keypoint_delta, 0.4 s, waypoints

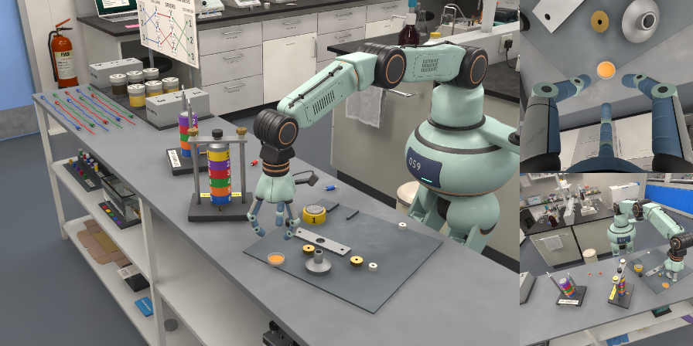R 26 684 1103, 0 100 0, -25 0 -97, 51, tips 0 -33 146, 29 17 147, -29 17 146. Base. Camera 783, -1 44 90, 100 2 0

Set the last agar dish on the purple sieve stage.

R501568501500499503498499495t500500500i500500500m500500500 B500500500
